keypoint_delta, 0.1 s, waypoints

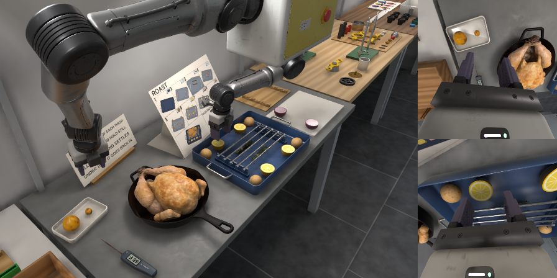R 47 795 1117, 0 100 0, 65 0 76, 60. L -345 645 747, -18 95 25, 82 1 58, 50. Base. Camera 875, 0 60 80, 100 0 0

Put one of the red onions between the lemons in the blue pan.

R596476573499500502501499501 L501501501 B500500500
